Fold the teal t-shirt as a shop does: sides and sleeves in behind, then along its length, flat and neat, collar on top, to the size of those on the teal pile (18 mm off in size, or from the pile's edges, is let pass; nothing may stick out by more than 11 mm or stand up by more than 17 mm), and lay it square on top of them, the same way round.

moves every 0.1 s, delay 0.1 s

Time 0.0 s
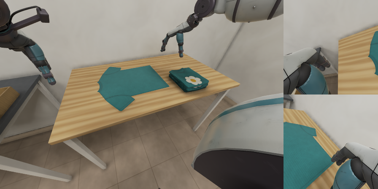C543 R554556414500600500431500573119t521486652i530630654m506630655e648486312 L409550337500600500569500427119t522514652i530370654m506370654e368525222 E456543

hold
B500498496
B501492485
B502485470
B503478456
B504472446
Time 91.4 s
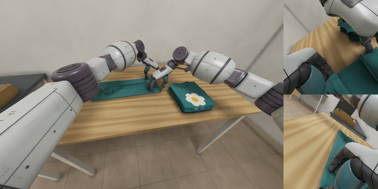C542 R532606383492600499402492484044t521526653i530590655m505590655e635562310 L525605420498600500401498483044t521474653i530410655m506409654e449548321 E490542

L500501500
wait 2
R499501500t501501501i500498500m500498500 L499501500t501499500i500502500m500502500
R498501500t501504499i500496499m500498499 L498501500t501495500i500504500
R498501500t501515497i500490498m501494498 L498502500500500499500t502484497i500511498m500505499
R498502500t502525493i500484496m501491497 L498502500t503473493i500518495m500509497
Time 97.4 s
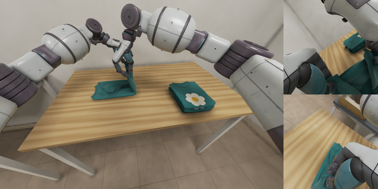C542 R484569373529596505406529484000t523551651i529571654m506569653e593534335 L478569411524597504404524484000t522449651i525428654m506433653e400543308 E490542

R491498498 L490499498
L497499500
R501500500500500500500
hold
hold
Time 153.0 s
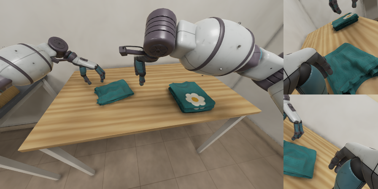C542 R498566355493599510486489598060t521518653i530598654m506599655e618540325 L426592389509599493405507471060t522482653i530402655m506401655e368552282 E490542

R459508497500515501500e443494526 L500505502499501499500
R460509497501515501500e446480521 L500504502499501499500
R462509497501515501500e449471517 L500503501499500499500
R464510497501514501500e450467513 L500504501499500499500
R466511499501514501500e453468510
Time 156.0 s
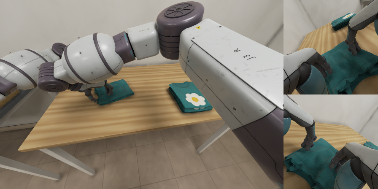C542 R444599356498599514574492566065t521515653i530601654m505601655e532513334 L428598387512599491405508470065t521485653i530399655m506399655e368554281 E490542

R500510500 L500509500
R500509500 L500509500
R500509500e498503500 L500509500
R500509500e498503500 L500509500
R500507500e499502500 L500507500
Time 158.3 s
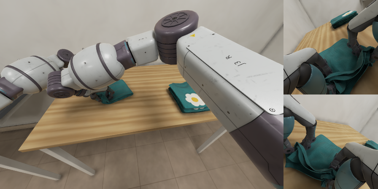C542 R445607357500599515574490566016t523545650i530578652m506585653e531517334 L430605388513599492405510471016t522455650i530422652m506415653e369559282 E490542

R501501502t499483503i500510502m500504501 Lt499517503i500489502m500496502
R502501502500500499500t499489502i500506502m500501501 L501502501t499511502i500493502m500498502
R502501502t499494501i500505501m500502501 L502503501500500499500t500506501i500495501m500498501
R502502502t500500501i500501501m500500501 L503503501t500501501i500499501m500500501
R502502502501501499500t500503500i500499500 L502503501t500497500i500501500
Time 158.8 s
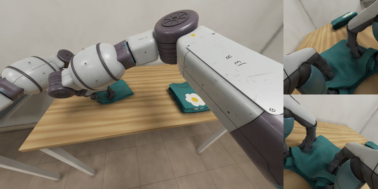C542 R446607358501599516574489566037t521529653i530588655m506586654e531517335 L431605389515599493405512471036t521470653i530413655m506414654e369559282 E490542

R502502503t500509499i500494499m500499500 L502503501500500499500t501491499i500504499m500501500
R501502503501500499500t501517496i500489497m500496499 L502504501t501484497i500509498m500503499
R501501503t502524493i500485496m500493498 L502503501501499499500t502478494i500513497m500506498
R501501502500500499500t502524492i500484496m500492498 L502502501t502476492i500516496m500508498
R502501502500500498500t502518494i499487497m500492498 L501502500501500499500t502480493i500514496m500507499
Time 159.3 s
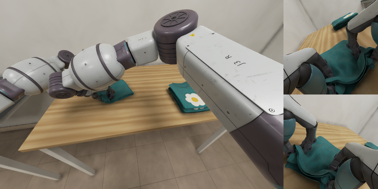C542 R447607359503598517574487566005t523551648i530574652m506580652e530517334 L432605389516599494406514470005t523449648i530425652m506421652e369560281 E490542

R501501501501500498500m500493498 L501502500t501487496m500506499
R501501501t501514495i499488496m500494499 L501502501500500498500i499511496m500505499
R501501501501500499500t501513495i500488496 L502502501501500498500i499512497m500505499e499501500
R502501502501500498500m501495499e496497498 L502502501501500498500e498500499
R502501502501500498500 L501501500501500498500m500505499
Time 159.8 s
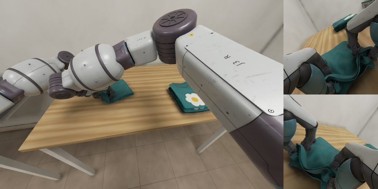C542 R448606359506598519574483565002t523552649i529574653m506575652e529516334 L433605389519598495406517471001t523448649i529426653m506426652e369560281 E490542

R501500502501500498500t502516494i500486495m500494498 L501501500501500498500t501484494i500515495m500506499
R501501502t502519492i500484494m500493498 L503502501
R501501502t502520492i500483494m500493498 Lt502481492i500517494m501507498
R502500502t502521492i499482494m501492498 L503502501t502479491i500519493
Rt502521491m501492497 Lm500507498
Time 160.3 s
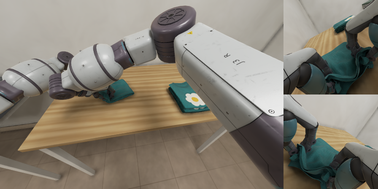C542 R449606360508598520573481565002t523552650i530574653m506574653e529515334 L434605389521598496406519471000t524448650i530426654m506428653e369561281 E490542

Rt502522491i499481493m500491497 Lt501478490m500507497
Rt502523490i500480492 Li498520492m500507497
Lt501477490m501507497
Rm501491496
hold
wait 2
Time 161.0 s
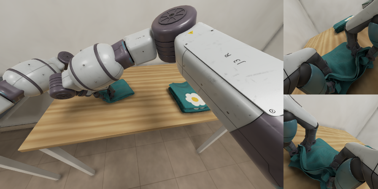C542 R449606360508598520573481565001t523552650i530574654m506574654e529515334 L435605389521598496406519471000t524447650i529426654m506429653e369561281 E490542

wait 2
R501498501 L501498501
R501494501 L502494501
R502490502500500501500 L503491501499500501500i500521492
R503488502499500501500 L503488501m500507497
R503486501499500501500 L502485502500500502500
R503486501499500501500 L502485502499500502500m500507497
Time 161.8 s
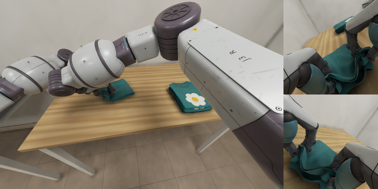C542 R450601361506598519574482565001t523552650i530574654m506574654e532512334 L436600390520598496406518471000t524447650i530426654m506429653e370559282 E490542

R503486501499500502500e507488499 L503486501
R503486502e507489499 L503486501499500501500e501489504
R502486501499500501500 L503486501t502477490
R502487501499500501500 L502486502500500501500
R502490501499500501500 L502490501499500502500
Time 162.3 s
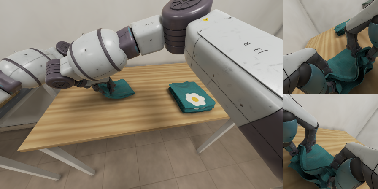C542 R451594361504598518574485566001t523552650i530574654m506574654e536508333 L437593390518598494406515470000t524447650i530426654m506429653e370554284 E490542

R502491501 L502491501i499522491m501508497
Lt501477489
L500498500
Lt502476489
hold
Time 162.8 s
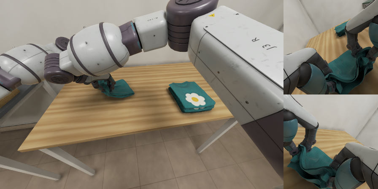C542 R452591362503598517574486566001t523552650i530574654m506574654e537506333 L437590391516598493405513470000t524447650i529425654m506430653e371552285 E490542

hold
hold
R503494502500499501500 L503495501500500501500
R507489503499498502500 L506489502499499502500
R511485504498498503500 L508484503499498502500
R512484503498498503500e520489500 L509483503498497503500
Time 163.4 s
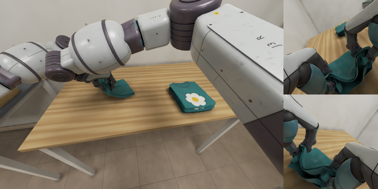C542 R454588363501599516573488567001t523552650i530574654m506574654e543504334 L439586391514599493406512469000t524447650i529425654m506430653e372550286 E490542

R513482504498498503500e523486499 L510482503498497503500
R513480504498497503500 L511481503498497503500
R514479505498497504500 L511480503498497503500
R516480505497497504500 L512478503498497504500e507482508
R517479504497497503500i499479492 L513478503498497504500e508480509
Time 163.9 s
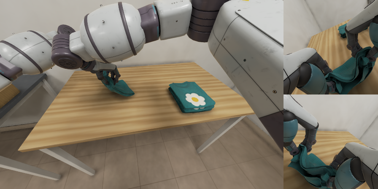C542 R460578365494599513570495571001t523552650i530574654m506574653e556499333 L444576393509599490407505464000t524447650i529425654m506430653e376542290 E490542

R517477504497496504500 L514477502498497504500
R517477503497496504500 L514477502497497504500
R518478503497497504500t502524489m500491496 L514477501497496504500
R518479503497497504500e529491494 L514478501497496503500
R517479503497496504500 L514479500497496503500
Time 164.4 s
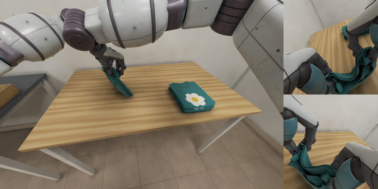C542 R469566367486599507566504575001t523551650i528573654m505573653e573494331 L451564394503599485410496457000t524447650i529426654m506430653e381533295 E490542

R517478502497496503500t503525489i501479492 L514479500497497504500t502476489e512481508
R518480501497497503500 L515479500498497504500e511480507
R517481501497497504500 L514480499498497503500e510483506
R516482501497496503500m501491497 L513482498497497503500
R516483501497497503500 L512483499497497503500
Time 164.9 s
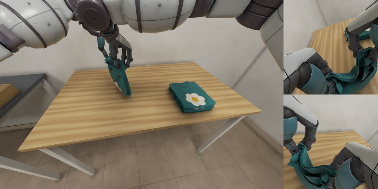C542 R478554367479598501560512579001t524551651i530573654m505573653e587492328 L459553393498598480413488452000t523447650i529426654m506430653e387524299 E490542

R515485500497497503500m501491496 L512485499497497503500
R513486500497497503500t502526489m501491496 L512486498498497503500
R512487500497498502500 L510487498498497503500
R511489500498498502500i499479491 L508488498498498502500
R509491499498498502500t502527488i499478491m501490496 L508491498498499501500
